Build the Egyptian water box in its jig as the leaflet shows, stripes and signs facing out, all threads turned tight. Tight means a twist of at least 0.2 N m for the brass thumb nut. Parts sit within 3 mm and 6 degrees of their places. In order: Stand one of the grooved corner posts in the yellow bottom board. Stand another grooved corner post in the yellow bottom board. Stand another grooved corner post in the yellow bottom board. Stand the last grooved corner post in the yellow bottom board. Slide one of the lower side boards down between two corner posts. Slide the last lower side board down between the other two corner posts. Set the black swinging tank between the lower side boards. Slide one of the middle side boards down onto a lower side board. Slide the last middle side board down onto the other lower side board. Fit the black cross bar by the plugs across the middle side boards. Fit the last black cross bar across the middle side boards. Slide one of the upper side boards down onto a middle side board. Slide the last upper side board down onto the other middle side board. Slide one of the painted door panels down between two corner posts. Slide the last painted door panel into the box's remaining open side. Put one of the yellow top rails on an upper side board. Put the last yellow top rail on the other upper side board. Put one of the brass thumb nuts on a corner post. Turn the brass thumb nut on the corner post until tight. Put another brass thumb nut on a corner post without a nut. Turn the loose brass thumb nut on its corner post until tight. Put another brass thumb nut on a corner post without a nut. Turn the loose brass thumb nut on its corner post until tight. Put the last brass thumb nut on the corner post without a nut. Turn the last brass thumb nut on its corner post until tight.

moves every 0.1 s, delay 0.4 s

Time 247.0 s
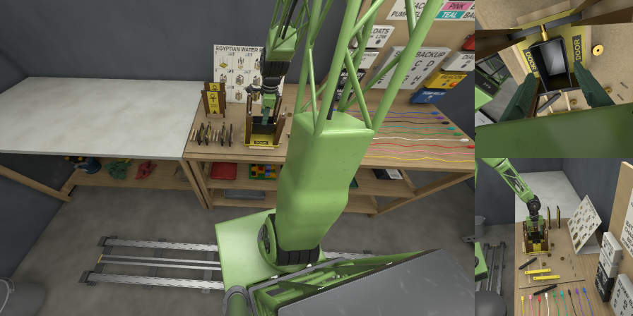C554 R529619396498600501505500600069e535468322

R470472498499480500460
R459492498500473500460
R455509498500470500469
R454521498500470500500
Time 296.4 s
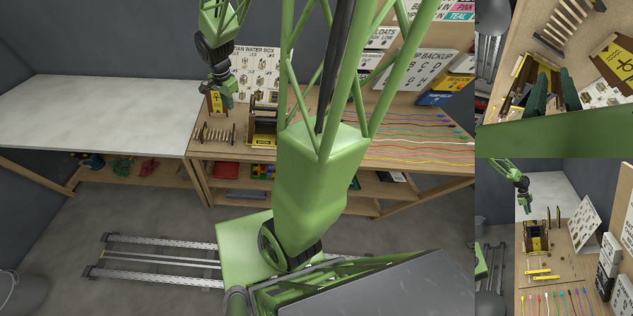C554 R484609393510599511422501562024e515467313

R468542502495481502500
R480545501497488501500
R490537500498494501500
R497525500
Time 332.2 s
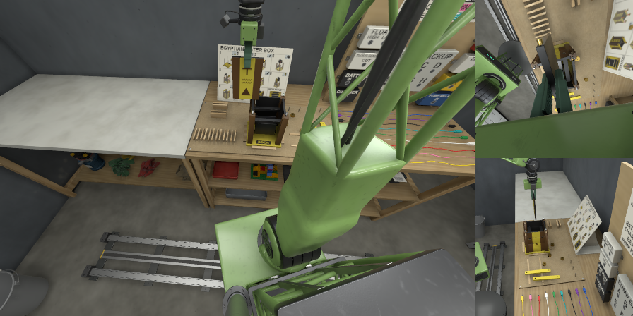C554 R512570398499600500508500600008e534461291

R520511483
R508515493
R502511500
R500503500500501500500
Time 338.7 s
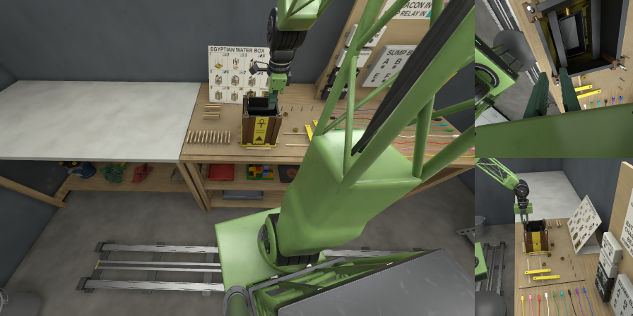C554 R531598380500600500509500600021e537461290

B500500428
B500500433
B500500441
B500500452
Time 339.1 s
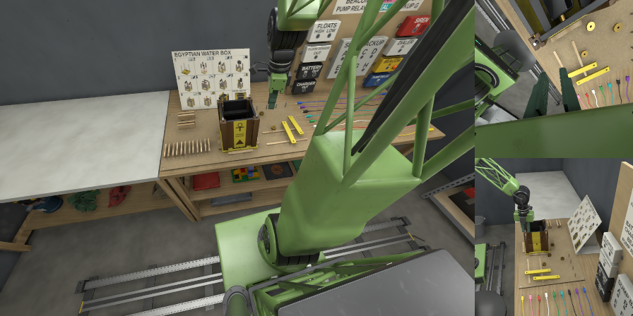C554 R531598380500600500509500600021e537461290

B500500464
B500500478
hold
hold
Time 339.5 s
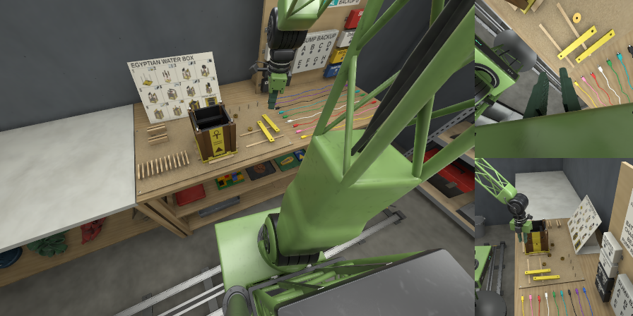C554 R531598380499600500509500600021e537461290

hold
hold
R500501501500501500515
R500505505500504500500
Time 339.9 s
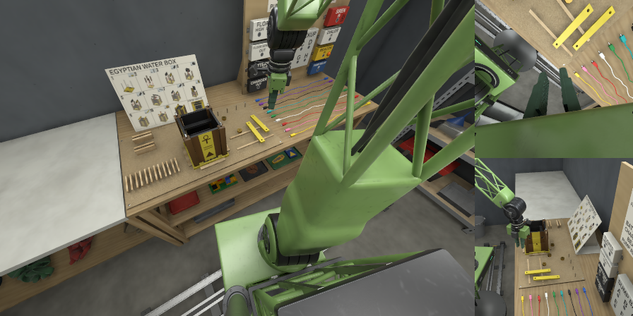C554 R531598380500600500509500600021e536461290

R500511512500509499500
R499519521500517498500
R499526529499523498500
R499531534499527498500
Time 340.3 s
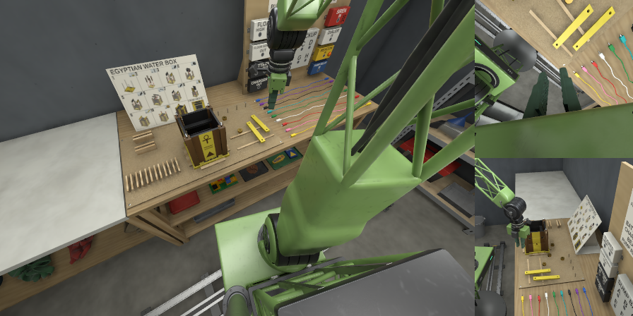C554 R531598380500600500510500599031e536462292

R499533536499529498500
R498533536499529498500
R499534536499529498500
R498536535499529498500
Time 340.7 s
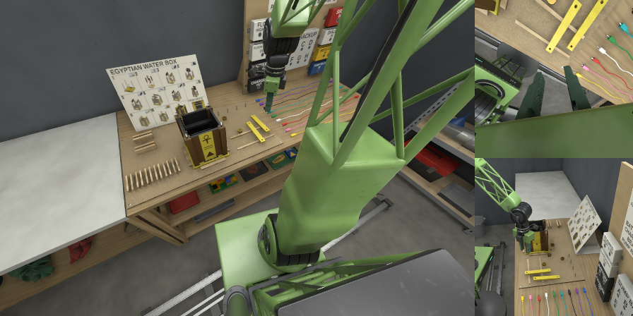C554 R531607390502600498537501593036e535465311

R498538532499527499500
R498540525499520499500
R500539515500513499500
R500531508501507500500
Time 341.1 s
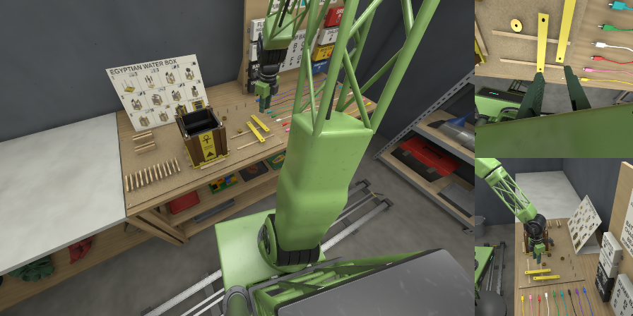C554 R530622406504600495573501568036e533473336

R500521503
R500510500500500500500
hold
hold
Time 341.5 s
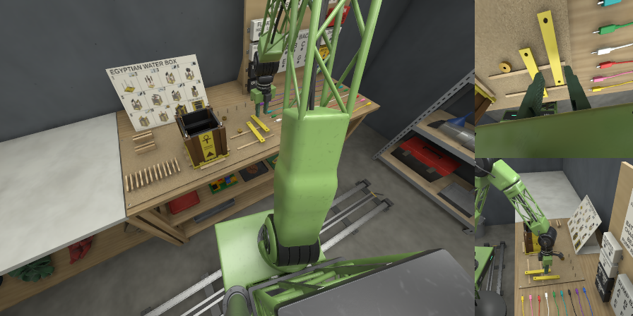C554 R530639415504600492589500546036e532482354

hold
hold
R500505500
R500510499
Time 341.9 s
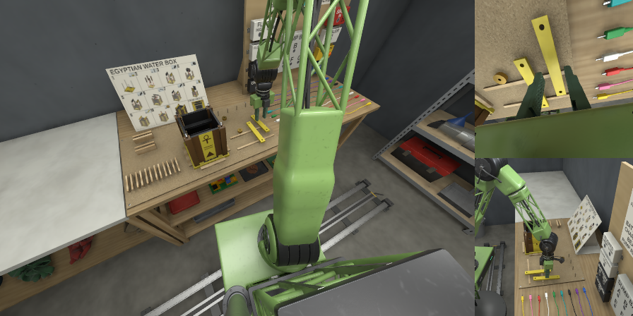C554 R530643416504600493589500545036e532483357

R500515499
R500517500
R500516501
R500511500
R500505499
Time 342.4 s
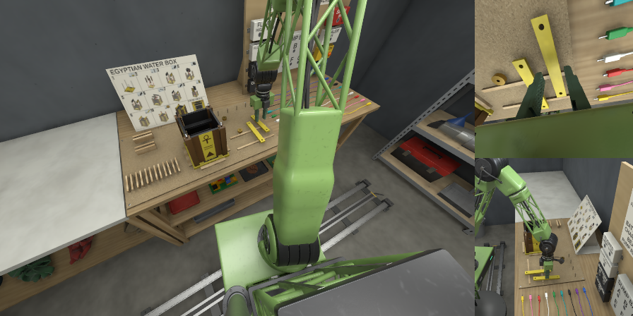C554 R530645415504600492589500545036e532485360

hold
hold
R500500500500500500476
hold
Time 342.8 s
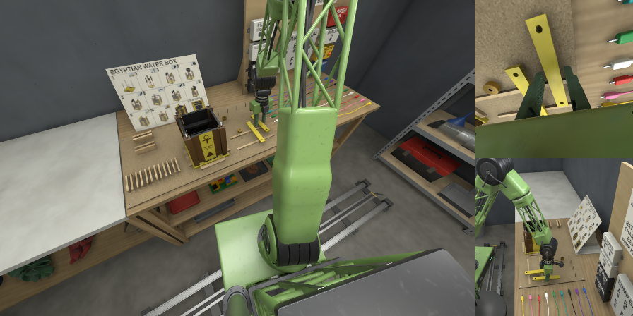C554 R530651415504600492589500545036e531487364

hold
hold
hold
hold
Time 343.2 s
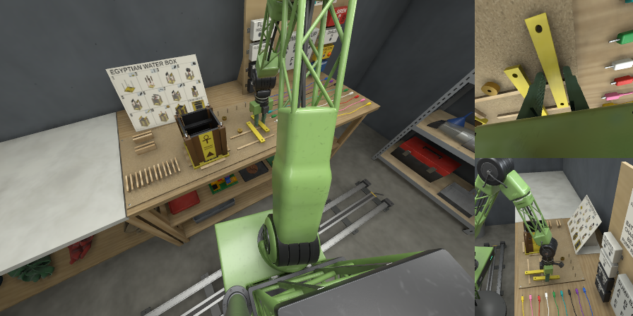C554 R530651415504600492589500545024e531487364

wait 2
R500492500
R500482500
R498469498
R494460497
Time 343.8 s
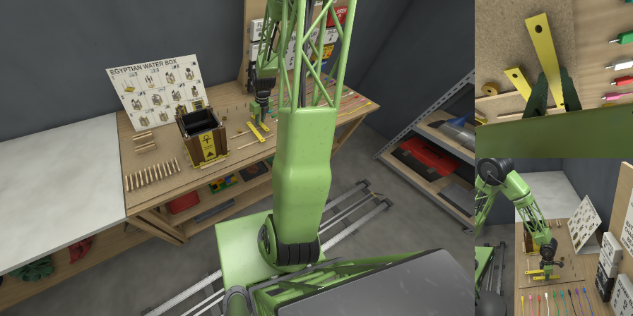C554 R530651415504600492589500545023e531487364

R488455492501500500500
R481456487
R473461481501500501500
R468466478
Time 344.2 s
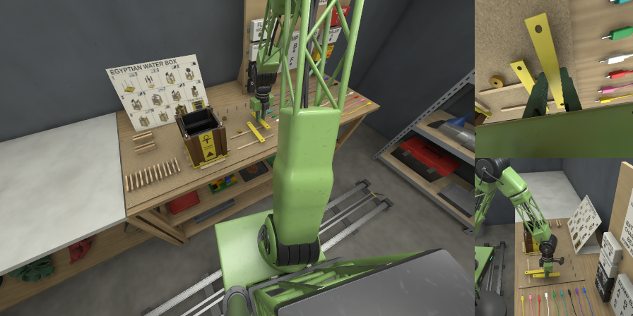C554 R529642415503600493589500545023e531481353

R464471476501500501500
R462474475501500501500
R462474474501500501500
R462474474501500501500
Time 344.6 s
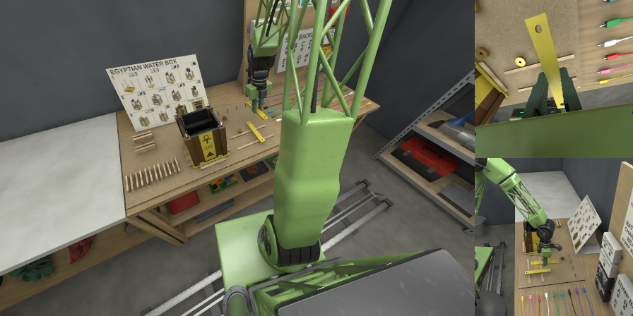C554 R520624408503600495589500545023e528473335

R462474474501500502500
R462475474
R462475475501500501500
R462475475501500501500
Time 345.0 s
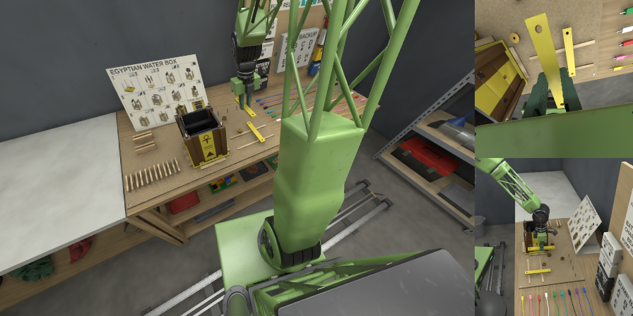C554 R503612398503600497589499545023e524467318

R464480475501500502500
R468489478
R479502487500501501500
R491512495
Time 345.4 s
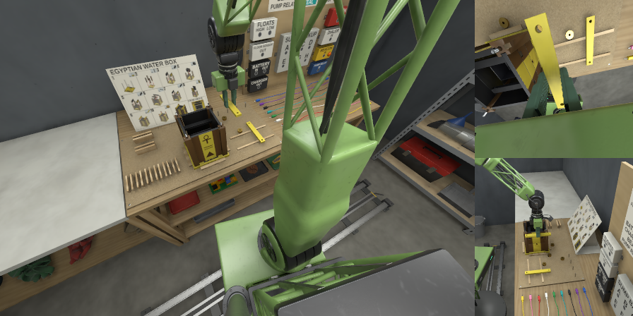C554 R487601387501600499589499545023e522464304

R498511500
R499504500
hold
hold
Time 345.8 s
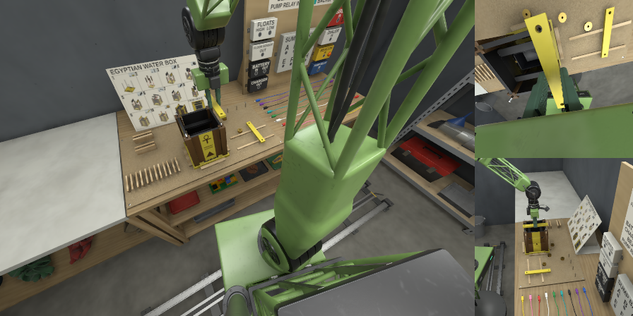C554 R476598379500600500590500545023e521464301

hold
hold
hold
R500505500
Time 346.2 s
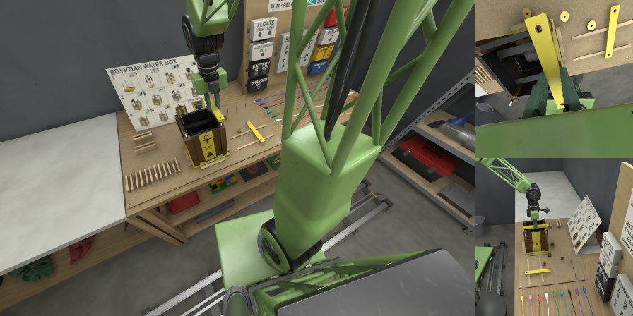C554 R475600379500600500590500544023e520464301

R501509499
R500510499
R500508499
R500510500
R500511500
R500510500
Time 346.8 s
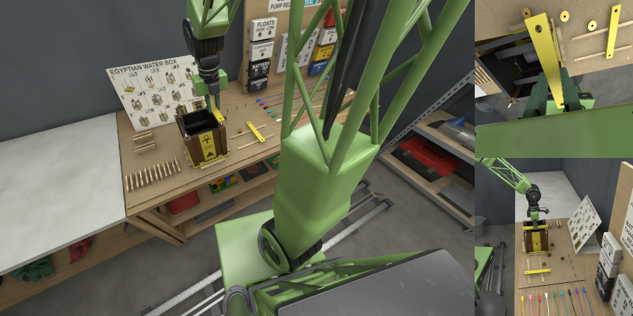C554 R476602379500600500590500545023e520464302

R500507500
R500504500
R500502500
hold
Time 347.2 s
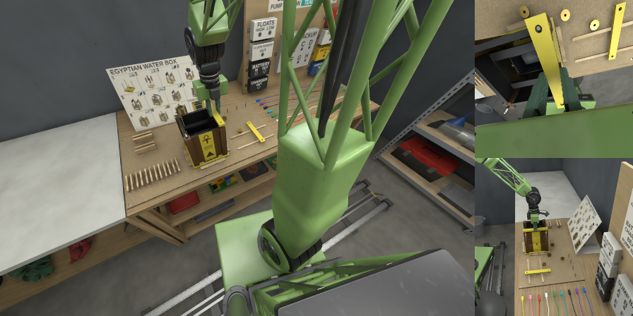C554 R475607379500600500590500544023e518465306

hold
hold
R500501500500500500513
hold
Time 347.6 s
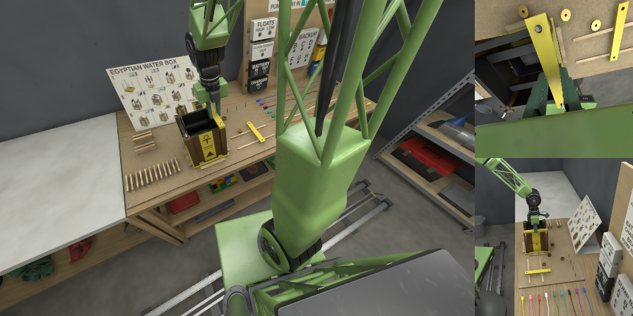C554 R475608379500600500590500545023e517465306

R500500500
hold
R500496500
R500490500
R505482502
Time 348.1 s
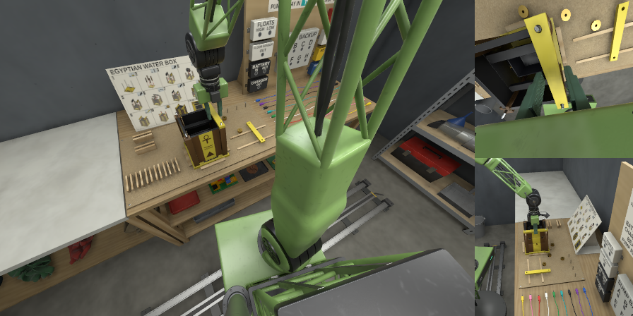C554 R475608379500600500590500545036e517465306

R513475506
R524483511
R534503515
R539519518
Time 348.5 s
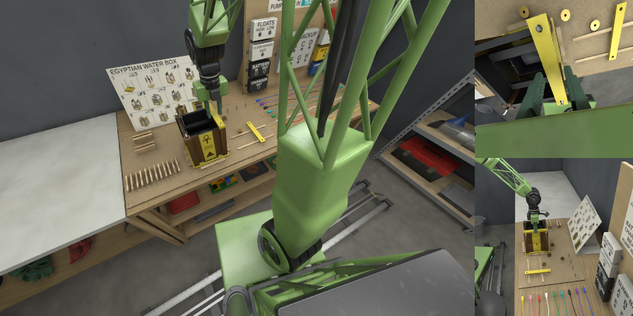C554 R476604379500600500590500545036e519464304

R541524517
R541525517
R540526518
R539527517501501499500
